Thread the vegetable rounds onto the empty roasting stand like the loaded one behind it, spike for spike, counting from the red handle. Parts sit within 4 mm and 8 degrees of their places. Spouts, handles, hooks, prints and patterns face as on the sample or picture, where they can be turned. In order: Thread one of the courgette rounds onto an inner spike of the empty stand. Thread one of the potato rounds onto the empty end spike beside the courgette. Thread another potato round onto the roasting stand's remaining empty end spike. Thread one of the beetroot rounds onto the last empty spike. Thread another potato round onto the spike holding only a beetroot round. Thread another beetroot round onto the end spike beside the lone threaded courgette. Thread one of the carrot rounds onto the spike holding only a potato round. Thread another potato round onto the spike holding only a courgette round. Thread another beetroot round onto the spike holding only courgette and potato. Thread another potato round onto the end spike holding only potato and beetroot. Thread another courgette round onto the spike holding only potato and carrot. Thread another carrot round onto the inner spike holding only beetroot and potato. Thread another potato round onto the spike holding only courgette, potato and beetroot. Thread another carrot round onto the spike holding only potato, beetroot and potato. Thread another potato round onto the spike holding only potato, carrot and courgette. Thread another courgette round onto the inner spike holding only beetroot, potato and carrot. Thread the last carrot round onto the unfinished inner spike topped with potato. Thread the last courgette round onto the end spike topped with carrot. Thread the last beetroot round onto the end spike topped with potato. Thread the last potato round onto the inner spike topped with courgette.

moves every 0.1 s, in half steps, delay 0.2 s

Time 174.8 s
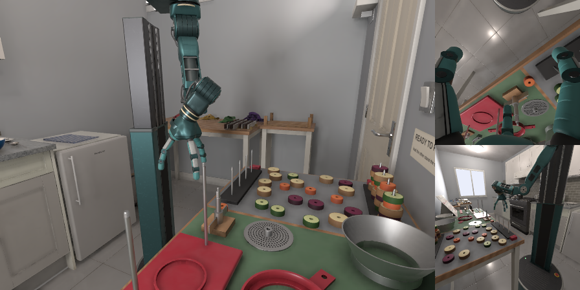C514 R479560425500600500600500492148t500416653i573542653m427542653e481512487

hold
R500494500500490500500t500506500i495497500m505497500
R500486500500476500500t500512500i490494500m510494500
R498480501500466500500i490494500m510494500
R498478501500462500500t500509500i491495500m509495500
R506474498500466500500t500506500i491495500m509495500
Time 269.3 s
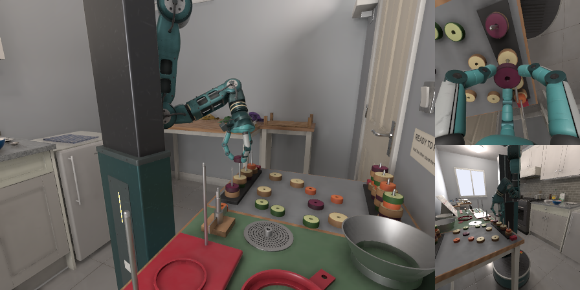C514 R524560450500600500469500595039t500471652i524514651m476514651e456522454

R501564502t500521490i476485487m525484486
R500570500i476485487m525484486
R500568500t500521491i476485487m525484486
R500556500i476485487m525484486
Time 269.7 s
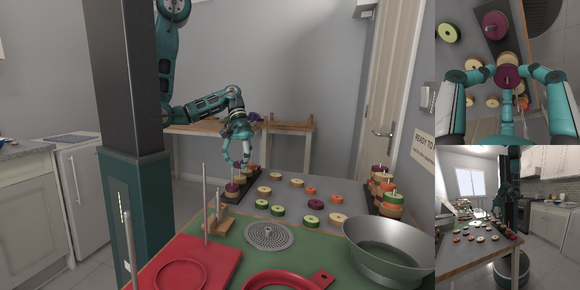C514 R524568450500600500469500595039t500471651i524514651m476514651e454522454

R500544500i476485487m525484486
R500530500i476485487m525484486
Ri474485487m526485486
hold
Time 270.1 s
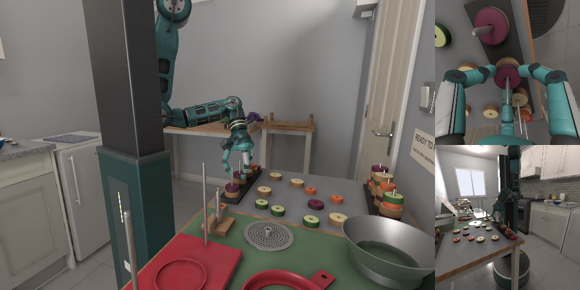C514 R524576450501600500469500595039t500472651i524514651m476514651e453521454

hold
R500512500t500511497i486492495m514492495
R500504500t500499500i499500500m501500500
R500502500i501500500m499500500
Rt500499500i501501500m499501500
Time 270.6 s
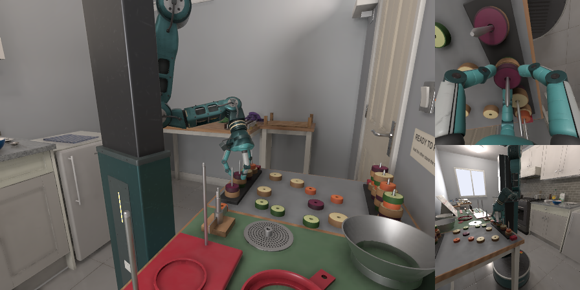C514 R523576450501600500469500595041t500471651i524514651m476514652e453522454

R500502500t500499500i501501500m499501500
R500498500t500498500i502501500m498501500
R500480500t500491500i508505500m491505500
R503460500t500490501i508505501m491505501
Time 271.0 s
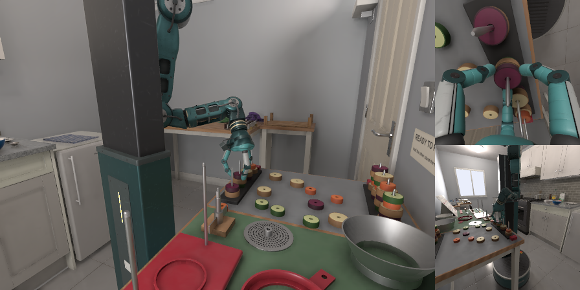C514 R524576450500600500469500595045t500468651i527515651m474515652e453522454

R507434496t500493501
R515418493500498500500
R531420484500494500500
R549440477498490501500
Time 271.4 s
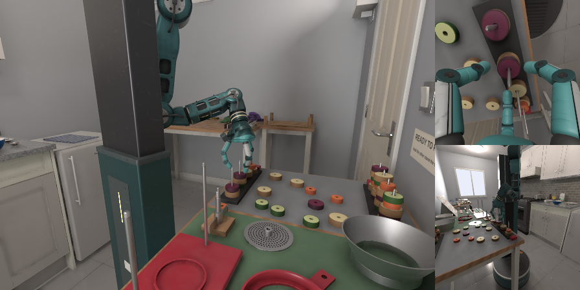C514 R525563449500600500468500595063t500460652i534520652m465520653e456522454

R565478468498488501500
R571518463500486500500
R564556467500488500500
R547582475500490500500
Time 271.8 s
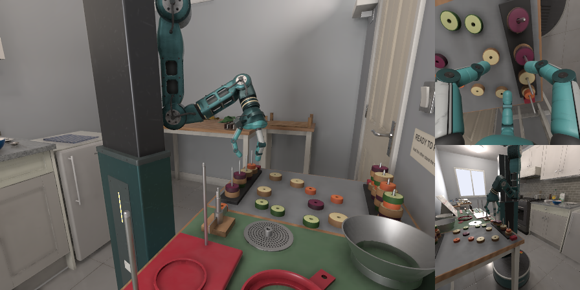C514 R539559442500600500459500591064t500460652i535520652m465520653e468523457

R528596487
R513594494
R504574499
R500550500
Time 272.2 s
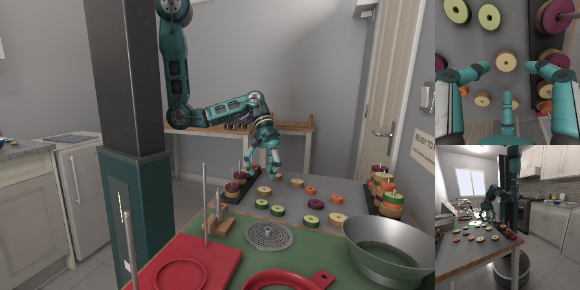C514 R544575439499600500456499590064t500460652i535520652m465520653e471523457

R500526500
hold
hold
hold
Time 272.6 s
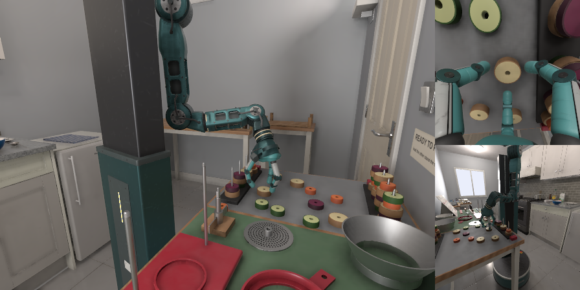C514 R544582439500600500456500590064t500460652i535520652m465520653e471523457

R498512501500498500500t500505500i496498500m505497500
R498524501
R498524501t500505500
R500514500t500505500i496498500m505497500
Rt500505500i496498500m505497500
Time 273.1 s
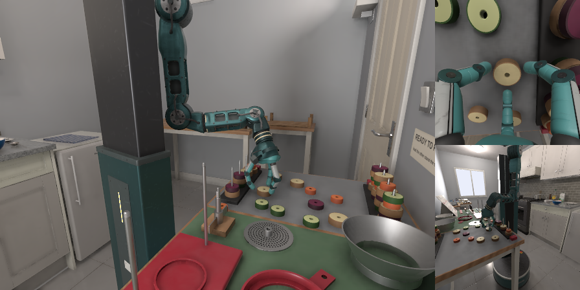C514 R544585439499600500456500590056t500464652i532518652m469518653e471523457

Rt500505500
Rt500505500i496498500m505497500
Rt500504499i495497499m505497498
Rt500512496i484491494m516491493
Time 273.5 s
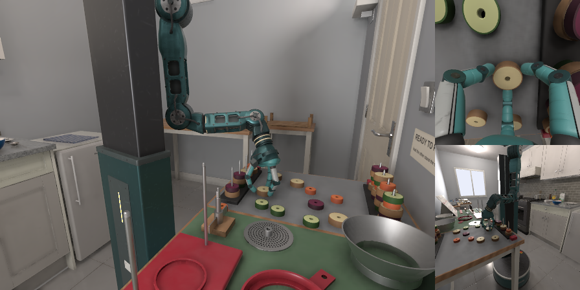C514 R544586439500600500456500590047t500469653i529517653m473515653e471523457

R500496500t500520491i475485487m526485486
R500478500t500523490i472484485m528484484
R497456500t500522490m527484485
R489428496500502500500
R476408494500506500500
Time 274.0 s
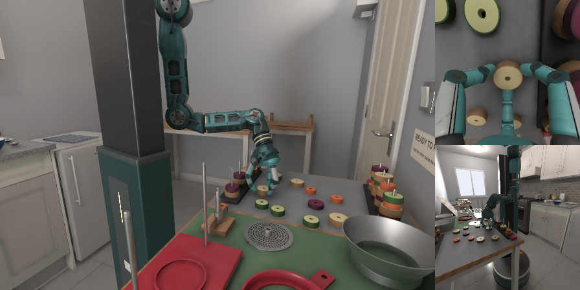C514 R544583439500600500456500590043t500470652i527516652m475514652e470523457

R457400490500512500500
R437408485500518500500
R421420481500522500500
R409434480500526500500
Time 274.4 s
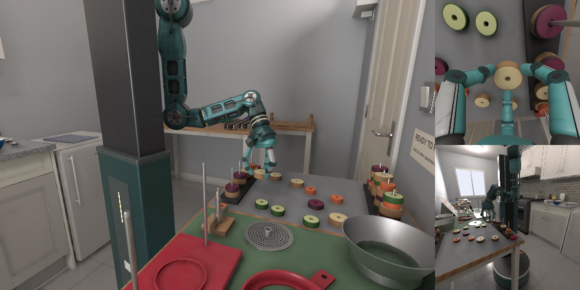C514 R538565438500600500461500592043t500471652i527516652m475514652e466523457

R412456480500524503500
R423478481500522503500
R450504488500514503500
R475522495500508500500
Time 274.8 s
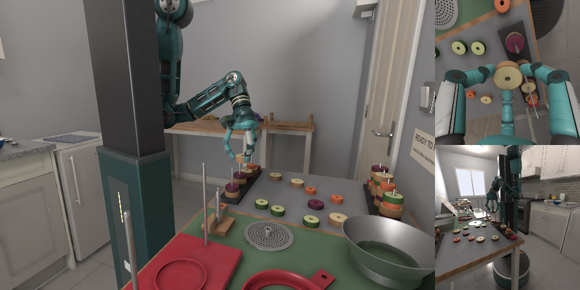C514 R520553434501600500477500597043t500471652i527516652m475514652e455522459

R493520498
hold
hold
hold
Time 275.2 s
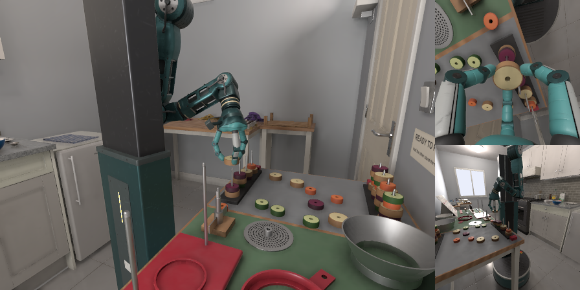C514 R515556433501600500482500598043t500471652i527516652m475514652e451521461

R502510499500500503500
R502520499
R502524499
R500522500
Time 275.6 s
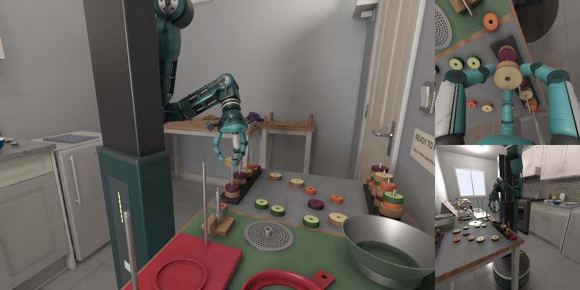C514 R516558432500600500482500598043t500471652i527516652m475514652e451521461

R500526500
R498538501m526486487
R498554501m526485486
R498570501501500502500
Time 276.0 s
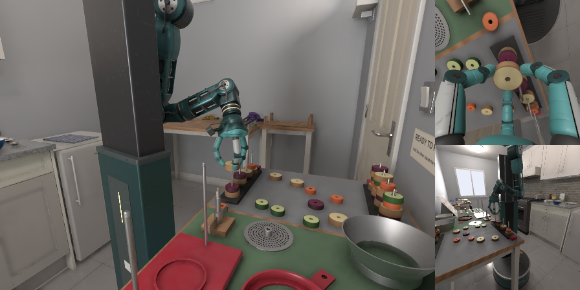C514 R516561432500600499482501598043t500470651i527516651m476514651e450521461

R500576500
R498576501
R497564500
R497552500
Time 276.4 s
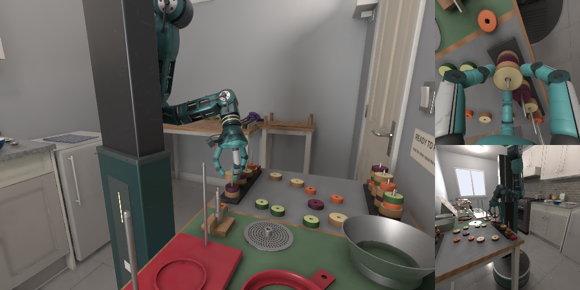C514 R516572432500600500482501598043t500471651i527516651m476514650e448520461

R498536501
R498526501
hold
hold
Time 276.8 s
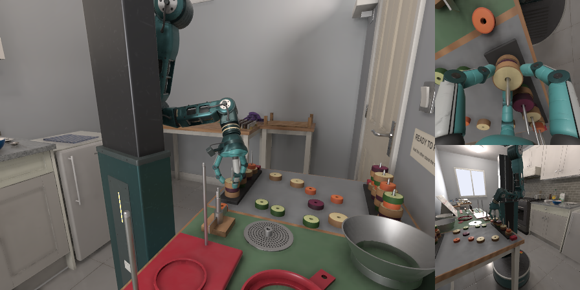C514 R516576432501600499482501598043t500471651i527516651m476514650e448520461

R498512501t500511496i486492495m514492495
R498504501t500501500i499500500m501500500
R500502500t500499500i501500500m499500500
Rt500499500i501501500m499501500
R498502501t500498500i501501500m499501500
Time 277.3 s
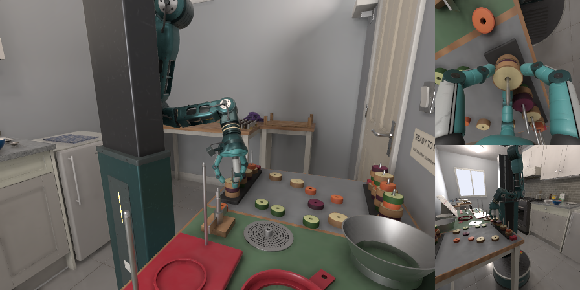C514 R516575432500600500482500598046t500469652i529517651m474515651e448520461

R497498500
R497482497
R501468489500502500500
R504466465500506500500i499499500
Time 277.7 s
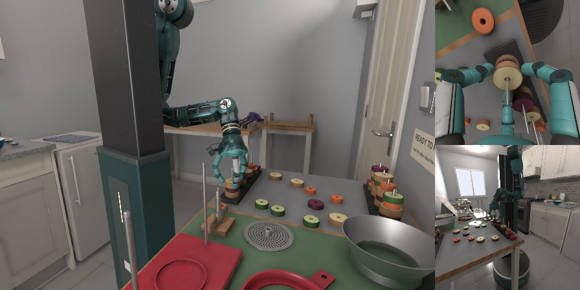C514 R515574432500600500482500598050t500467652i530517651m472516651e448520461

R510474441500508500500t500499500i499500500m499501500
R525488428500510500500t500498501i501500501m497502501
R542502430500512500500t500497501i502501501
R565514450500514500500m497502501
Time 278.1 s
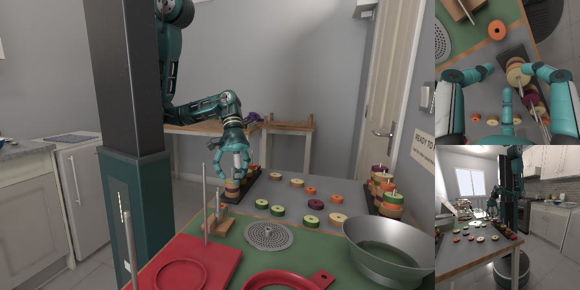C514 R518569422500600500487500599050t500466652i529517651m472516651e455522463

R579522475498514501500
R580536498497512500500
R569550512499510498500
R543550513
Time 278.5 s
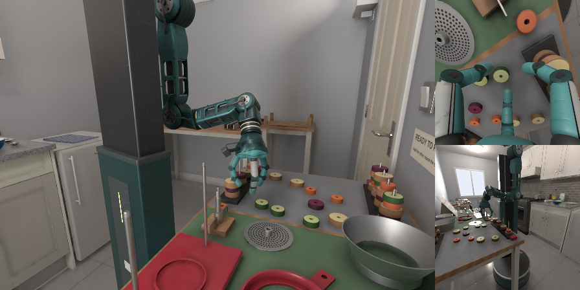C514 R532574415499600500497500600055t500464653i531518652m469518652e471523457

R516540507500502500500
R501522502
R500508500
hold
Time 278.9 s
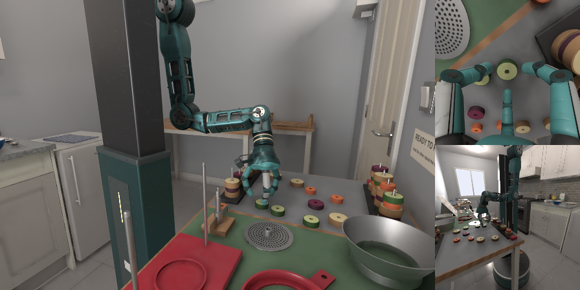C514 R538582417499600500499500600055t500464653i531518652m469518652e475523456

hold
R500514500t500505500i496498500m504498500
R500528500
R500526500499502498500t500505500
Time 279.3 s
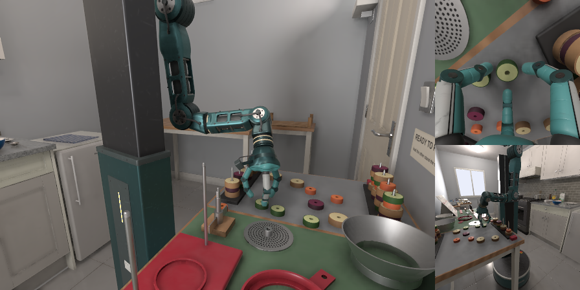C514 R538583417500600500499500600054t500465653i530518652m469518652e475523456

R500514500t500505500i497498500m504498500
R498506501t500505500i497498500m504498500
Rt500505500i497498500m504498500
Rt500505500i497498500m504498500
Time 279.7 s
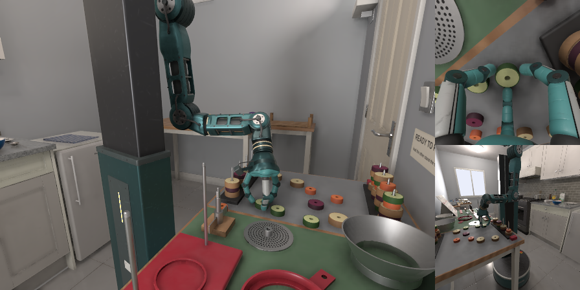C514 R538587417500600500500500600042t500472653i526515652m474515652e475523456

Rt500501500i499500500m499500500
Rt500504498i495497498m505497498
R500498500t500508496i490494496m510494496
R500482500t500511495i486492494m515492494
R500460503500498500500
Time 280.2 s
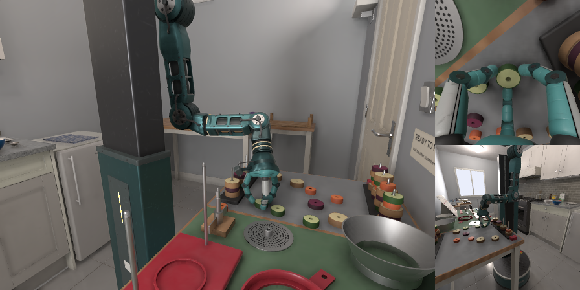C514 R538587417500600500500500600038t500475652i524514652m476514652e475523456

R501436517500494500500
R501422536500488500500
R501420560501480502500
R501428578501472502500
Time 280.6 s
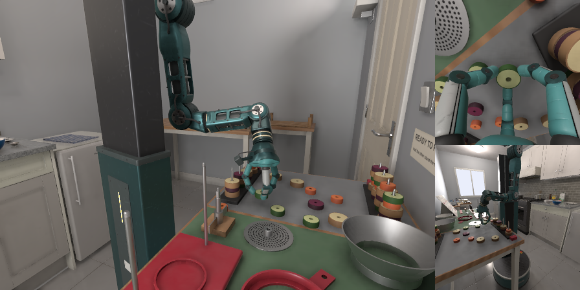C514 R538575420501600499496501600036t500475652i524514652m477513652e474523456

R503440592501468502500
R502452598500466500500
R500460602501466502500
R502466607503464500500
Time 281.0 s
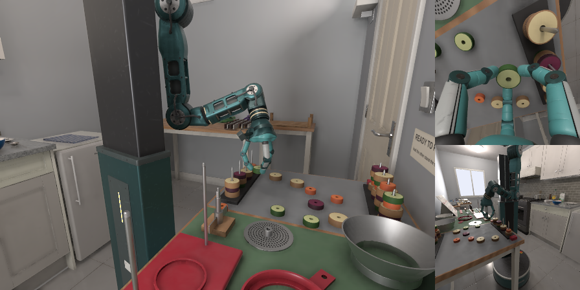C514 R538562438500600499475501597036t500475652i524514652m477513652e471523457

R504470607503464500500
R504474610501462502500
R504478610501462502500
R504484610503462500500
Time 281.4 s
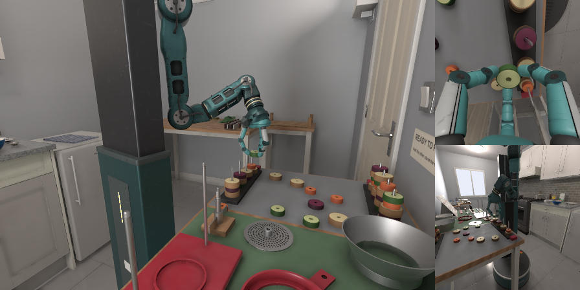C514 R539555460500600499451501587036t500475652i524514652m477513652e472523457

R505492601503466500500
R502502588500470500500
R502514561500480500500
R502522533503490500500
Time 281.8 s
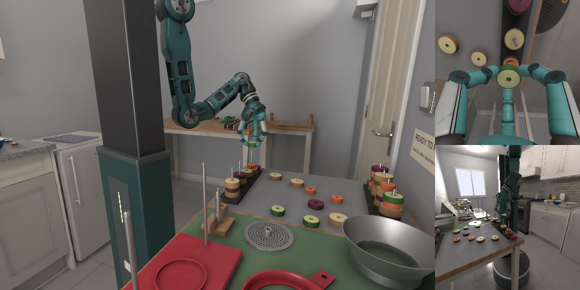C514 R539553480500600499431501573036t500475652i524514652m477513652e477523461

R502516512503496500500
hold
hold
hold
